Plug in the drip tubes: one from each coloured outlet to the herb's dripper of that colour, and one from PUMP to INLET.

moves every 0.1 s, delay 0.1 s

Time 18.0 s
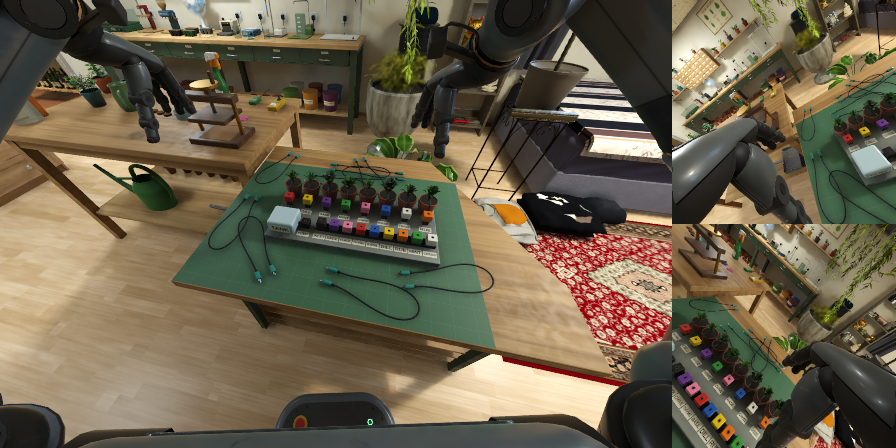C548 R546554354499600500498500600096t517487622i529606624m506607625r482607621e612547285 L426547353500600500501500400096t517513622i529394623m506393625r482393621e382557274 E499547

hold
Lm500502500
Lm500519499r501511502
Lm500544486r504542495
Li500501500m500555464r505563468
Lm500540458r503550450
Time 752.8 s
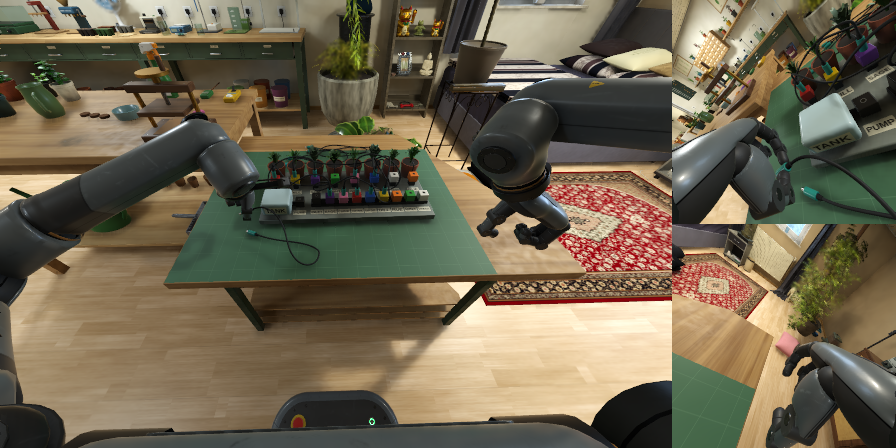C548 R583588318500600500598500482028t517516608i527577609m506544575r487540567e615517260 L445605353489599498547503412001t517467608i525445609m506455563r486457556e388566281 E499547

L507492504502485492500
L508493503503484492500e508498510
L508493504504484492500e506492509
L508494504504484492500e505491508
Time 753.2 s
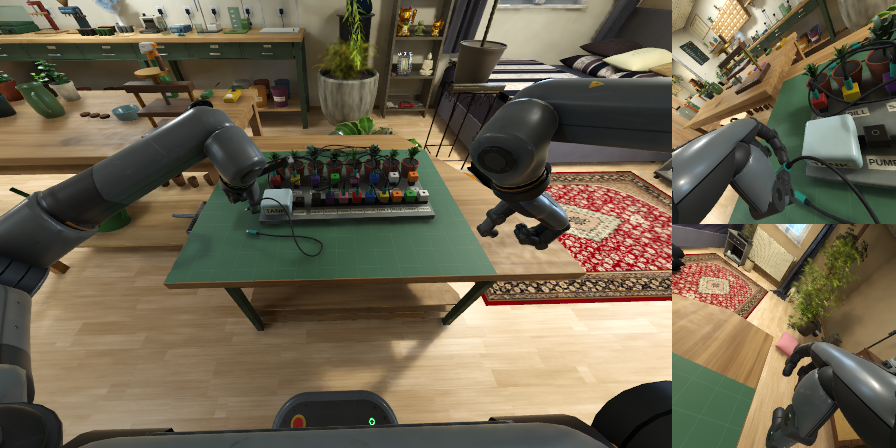C548 R583588318500600500598500482028t517516608i527577609m506544575r487540567e615517260 L448602354500600500565500424001t517467608i525445609m506455563r486457556e390566284 E499547

L508495503504485492500e506491508
L508496503505485492500e505491507
L508497503505484493500e506491508
L508497504506484493500e507491508
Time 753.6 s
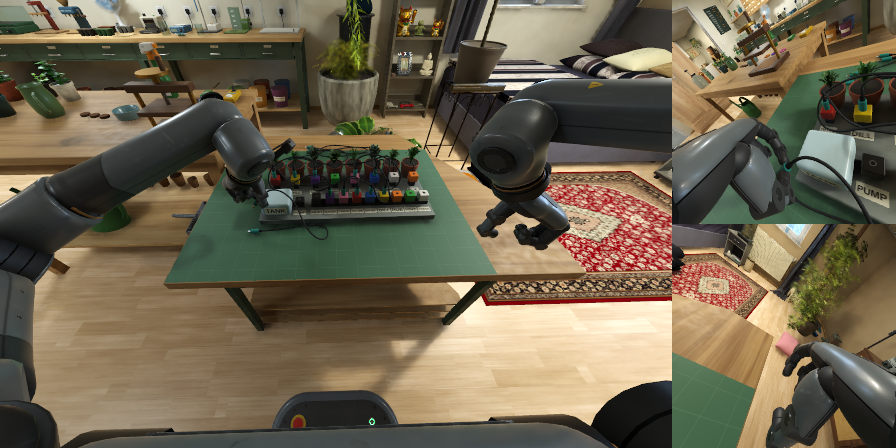C548 R583588318500600500598500482028t517516608i527577609m506544575r487540567e615517260 L452600356512599510583495444001t517467608i525445609m506455563r486457556e393561288 E499547

L509497504506485493500e506492507
L509498503506485494500e507491508
L509498503507484494500e507491508
L509498504508484494500e508491508
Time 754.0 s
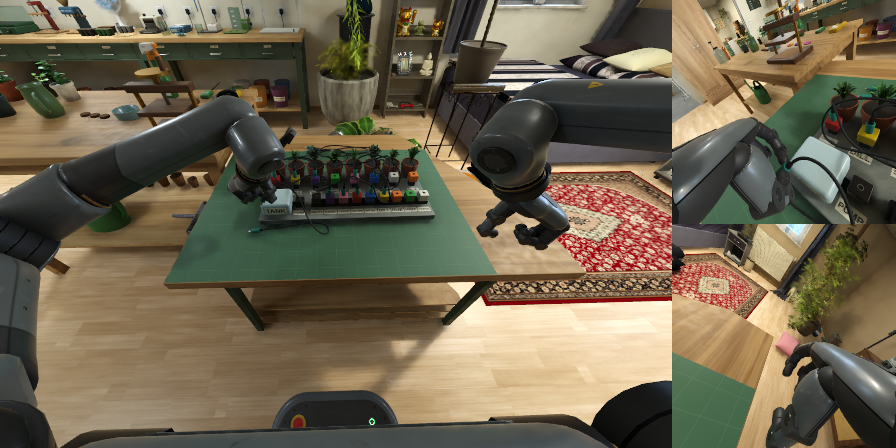C548 R583588318500600500598500482028t517516608i527577609m506544575r487540567e615517260 L456599358518596523593491464001t517467608i525445609m506455563r486457556e396557292 E499547

L508498504508484495500e508493508
L509498503507485496500e510493510
Re500499500 L509498503507485496500e512492510
L509498504508484497500e514491511
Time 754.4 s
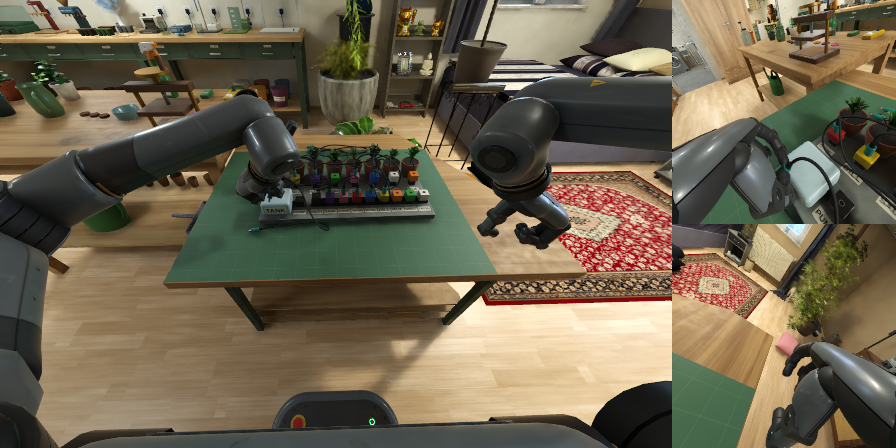C548 R583588318500600500598500482028t517516608i527577609m506544575r487540567e615517260 L460598360517591538598487486001t517467608i525445609m506455563r486457556e400554295 E499547

L509498504509484497500e515491512
L509499504509484497500e516491511
L509499504509484498500e517491511
L509499503509484499500e520492512
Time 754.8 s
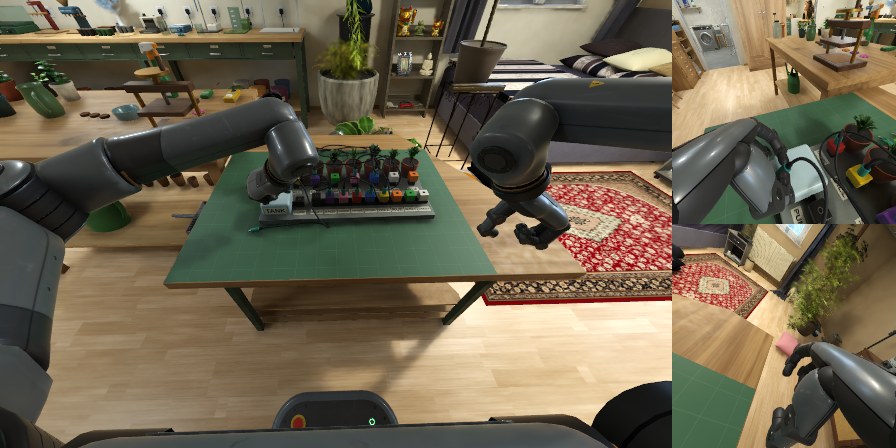C548 R583588318500600500598500482028t517516608i527577609m506544575r487540567e615517260 L464597363509584553598484508001t517467608i525445609m506455563r486457556e407550300 E499547

L509499504509485499500e520491511
L509500504508485499500e520492510
L509499504508484500500e524492511
L510500504509484501500e527492511
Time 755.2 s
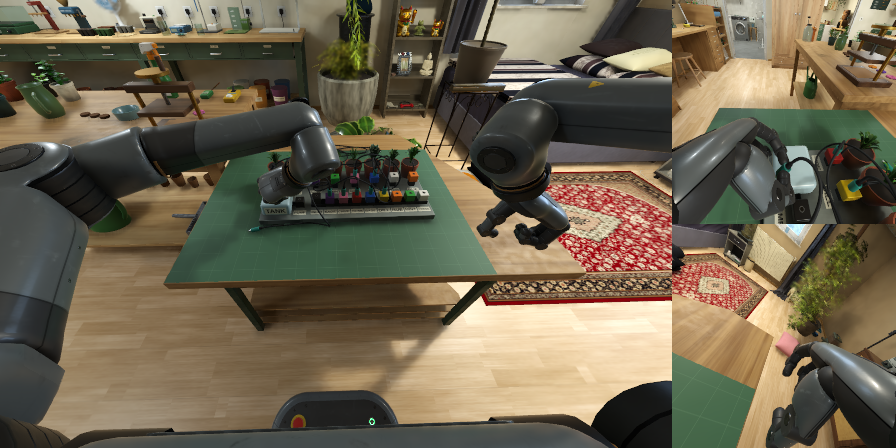C548 R583588318500600500598500482028t517516608i527577609m506544575r487540567e615517260 L467597365496577564594481529001t517467608i525445609m506455563r486457556e417547305 E499547

L510501504509485501500e527494510
L509503504509485502500e528495509
L509504504508484502500e530495508
L509504505508484503500e532497507
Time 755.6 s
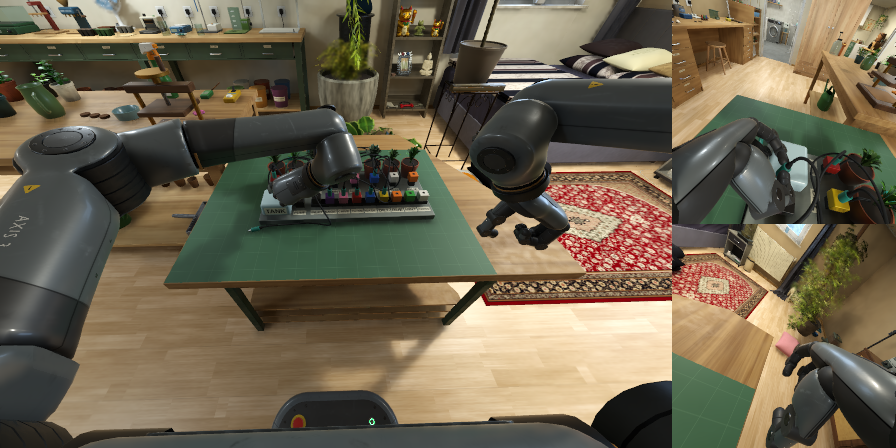C548 R583588318500600500598500482028t517516608i527577609m506544575r487540567e615517260 L471598367477567571585478548001t517467608i525445609m506455563r486457556e429544309 E499547

L509504505508485503500e532499506
L509505504508485503500e535498505
L509505504508484504500e537497502
L509504505508484505500e540499500
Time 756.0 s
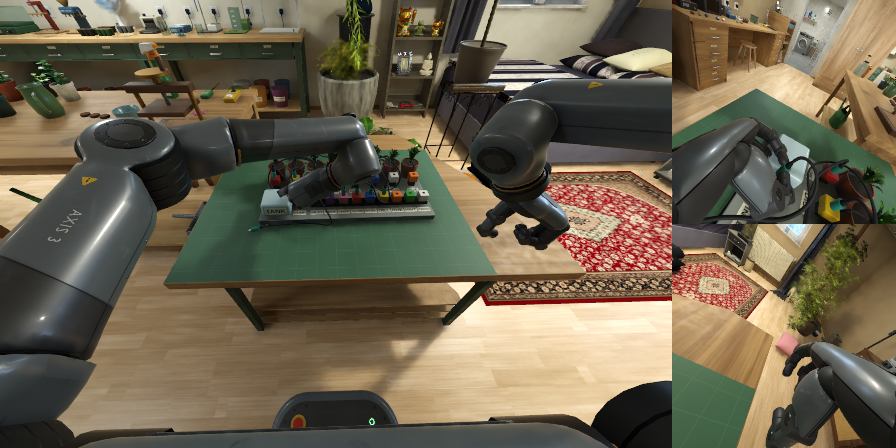C548 R583588318500600500598500482028t517516608i527577609m506544575r487540567e615517260 L474599369457556570573476564001t517467608i525445609m506455563r486457556e445543311 E499547

L509504505507485505500e540501498
L508505504506487505500e537506497
L506506503505489504500e533508496
L504506502503493502500e521507496
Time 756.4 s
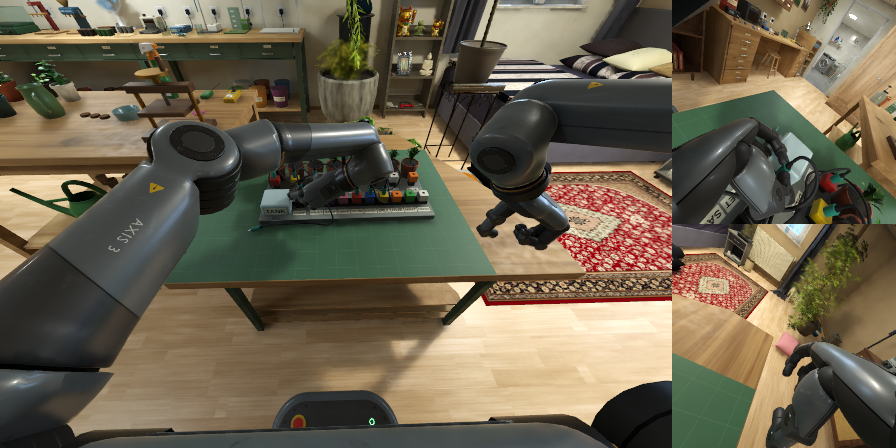C548 R583589318500600500598500482028t517516608i527577609m506544575r487540567e615517260 L477602371439546564560474576001t517467608i525445609m506455563r486457556e461546309 E499547

Lt501492497i499508496
hold
L499499500500500500500
L500500500
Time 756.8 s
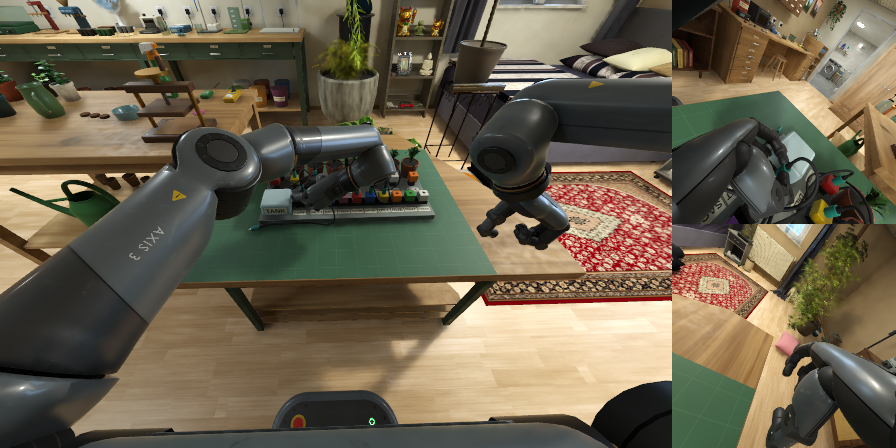C548 R583588318500600500598500482028t517516608i527577609m506544575r487540567e615517260 L477602371437545563559474577000t516466607i525445609m506455563r486457556e463546309 E499547

hold
hold
hold
hold
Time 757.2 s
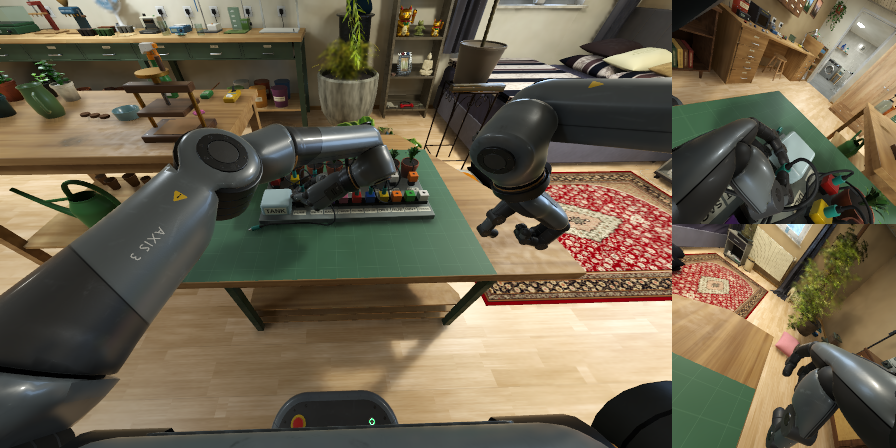C548 R583588318500600500598500482028t517516608i527577609m506544575r487540567e615517260 L477602371437545563559474577000t516466607i525445609m506455563r486457556e463546309 E499547

hold
hold
hold
hold
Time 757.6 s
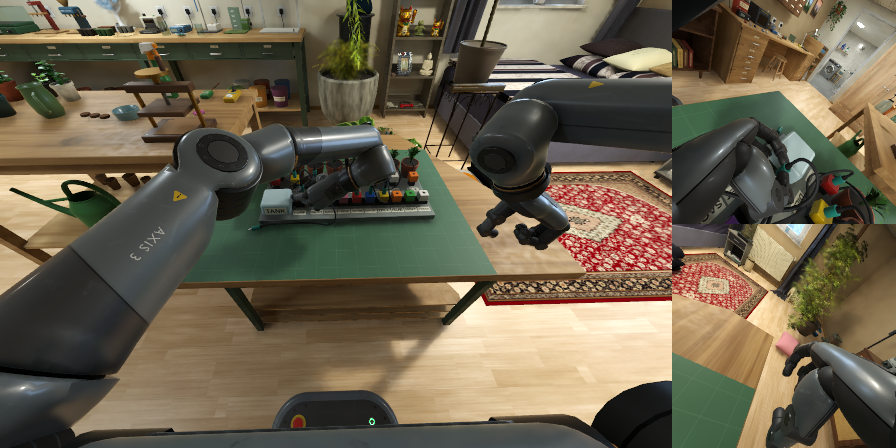C548 R583588318500600500598500482028t517516608i527577609m506544575r487540567e615517260 L477602371437545563559474577000t516466607i525445609m506455563r486457556e463546309 E499547

hold
hold
hold
hold
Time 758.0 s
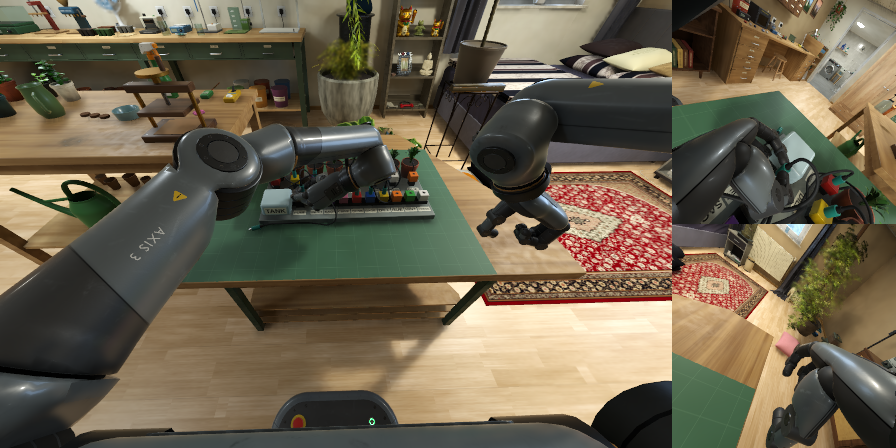C548 R583588318500600500598500482028t517516608i527577609m506544575r487540567e615517260 L477602371437545563559474577000t516466607i525445609m506455563r486457556e463546309 E499547

hold
hold
hold
hold
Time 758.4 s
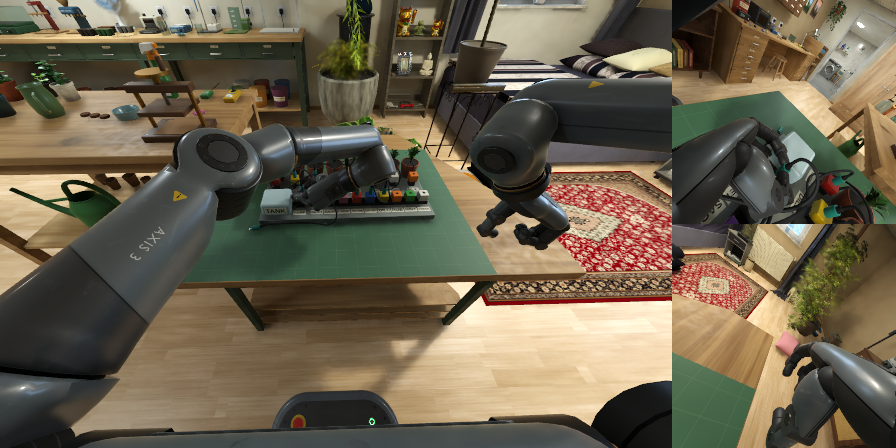C548 R583588318500600500598500482028t517516608i527577609m506544575r487540567e615517260 L477602371437545563559474577000t516466607i525445609m506455563r486457556e463546309 E499547

hold
hold
hold
hold
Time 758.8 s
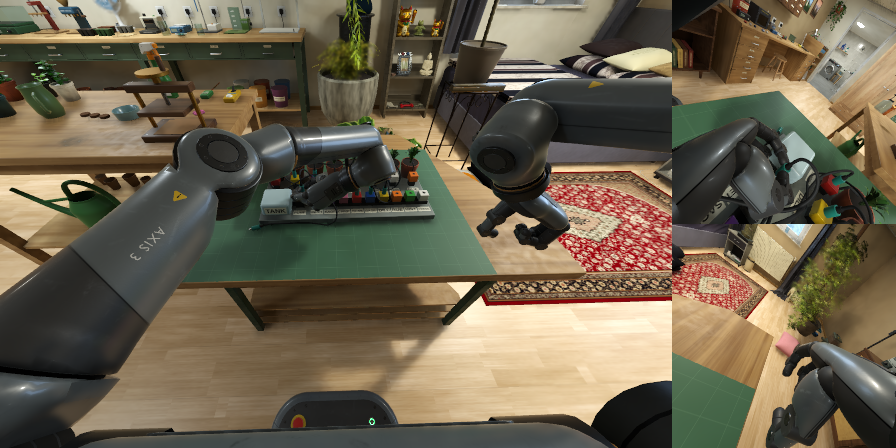C548 R583588318500600500598500482028t517516608i527577609m506544575r487540567e615517260 L477602371437545563559474577000t516466607i525445609m506455563r486457556e463546309 E499547

hold
hold
hold
hold
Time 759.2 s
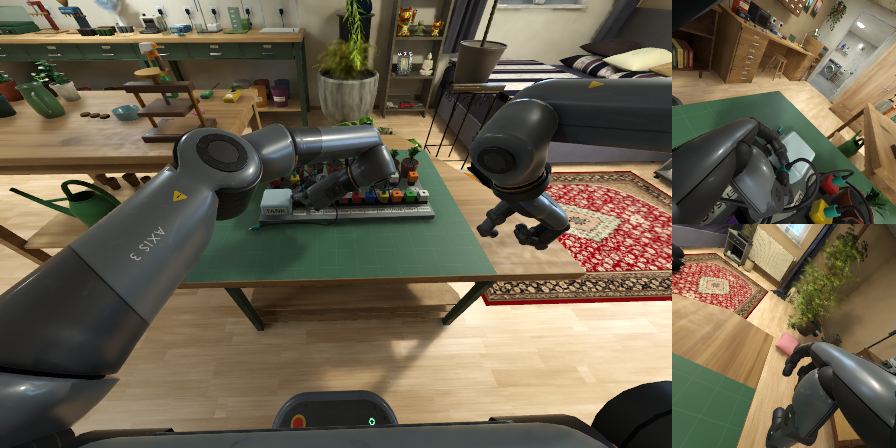C548 R583588318500600500598500482028t517516608i527577609m506544575r487540567e615517260 L477602371437545563559474577000t516466607i525445609m506455563r486457556e463546309 E499547

hold
hold
hold
hold
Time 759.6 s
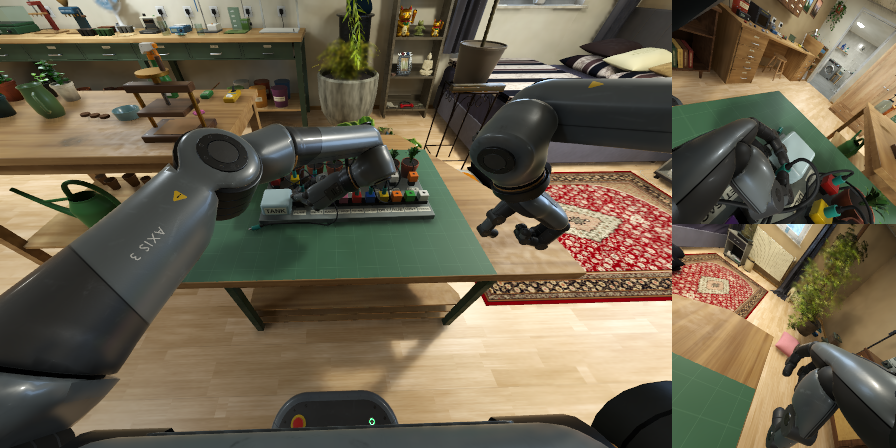C548 R583588318500600500598500482028t517516608i527577609m506544575r487540567e615517260 L477602371437545563559474577000t516466607i525445609m506455563r486457556e463546309 E499547

hold
hold
hold
hold
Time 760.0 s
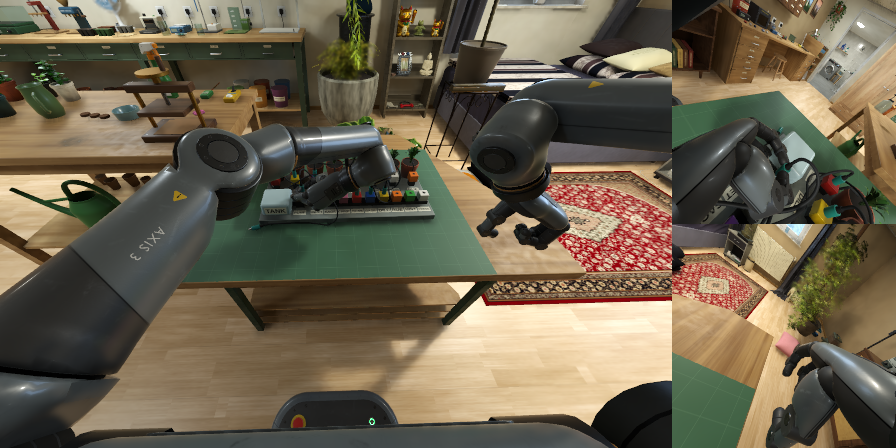C548 R583588318500600500598500482028t517516608i527577609m506544575r487540567e615517260 L477602371437545563559474577000t516466607i525445609m506455563r486457556e463546309 E499547

hold
hold
hold
L493503504496496502500e510505497
L487507507493493503500e518512496
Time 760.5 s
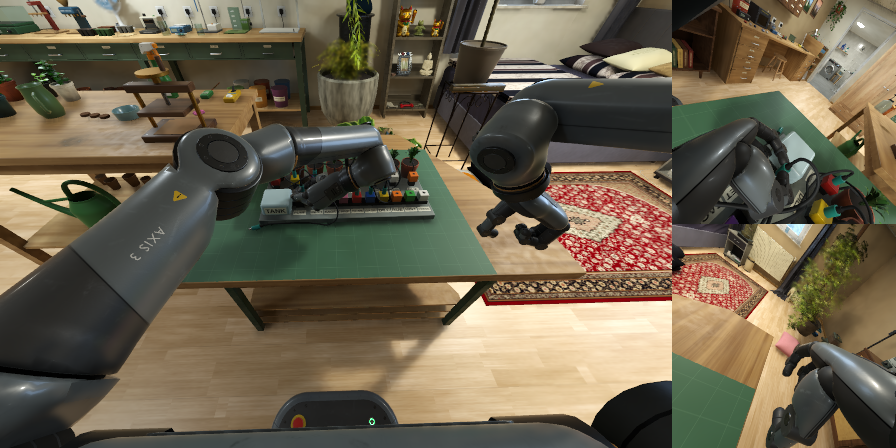C548 R583588318500600500598500482028t517516608i527577609m506544575r487540567e615517260 L477602371436545563558475577000t516466607i525445609m506455563r486457556e465547309 E499547

L491507506495495502500e515512497
L497507502
hold
hold
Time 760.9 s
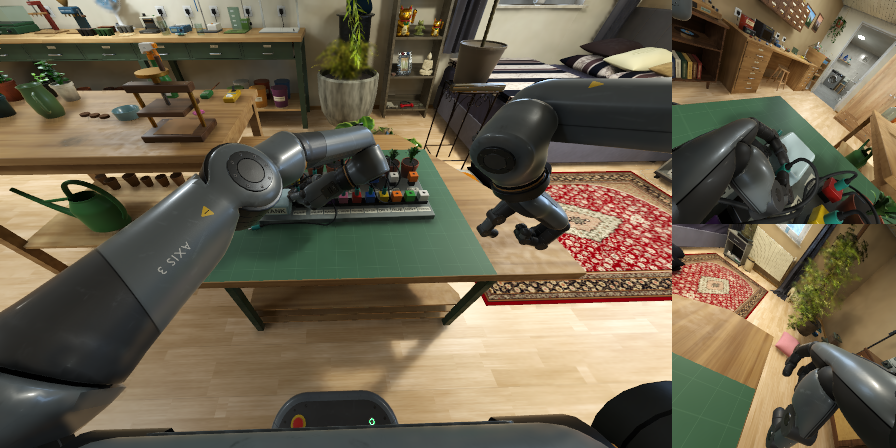C548 R583588318500600500598500482028t517516608i527577609m506544575r487540567e615517260 L473606373431547556554481582000t516466607i525445609m506455563r486457556e469551308 E499547

L500500500
hold
L500499500
L500496500
L501494500500499499500
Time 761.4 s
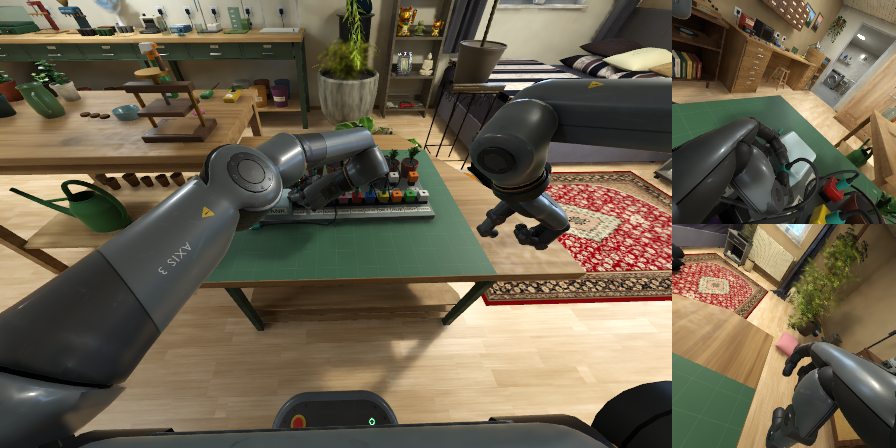C548 R583588318500600500598500482028t517516608i527577609m506544575r487540567e615517260 L473605373431547556554481582000t516466607i525445609m506455563r486457556e469550308 E499547

L501498500
L500503500
L500506500
L500507500
